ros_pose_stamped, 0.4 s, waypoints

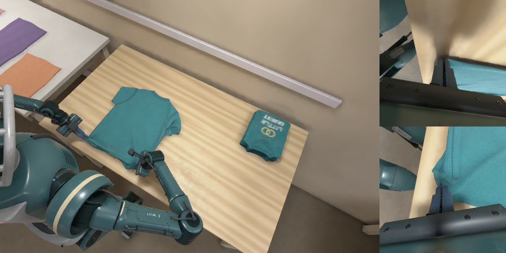R 270 -157 820, -19 49 -85, 93 35 0, 2. L 268 167 830, -1 -53 -85, 100 -3 1, 3. Base. Camera 109 -500 1844, 42 20 -89, 48 -88 3
right_pose: {position: {x: 0.2697, y: -0.1566, z: 0.8203}, orientation: {x: -0.546, y: -0.792, z: -0.156, w: 0.225}}
right_gripper: {position: 0.0020}
left_pose: {position: {x: 0.2680, y: 0.1673, z: 0.8298}, orientation: {x: 0.691, y: 0.668, z: -0.194, w: 0.196}}
left_gripper: {position: 0.0028}
base: {forward: 0.0000, left: 0.0000, turn_left: 0.000}

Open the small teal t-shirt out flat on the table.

right_pose: {position: {x: 0.2685, y: -0.1555, z: 0.8200}, orientation: {x: -0.441, y: -0.873, z: -0.091, w: 0.185}}
right_gripper: {position: 0.0004}
left_pose: {position: {x: 0.2649, y: 0.1678, z: 0.8277}, orientation: {x: 0.700, y: 0.656, z: -0.156, w: 0.234}}
left_gripper: {position: 0.0057}
base: {forward: 0.0001, left: 0.0000, turn_left: 0.000}
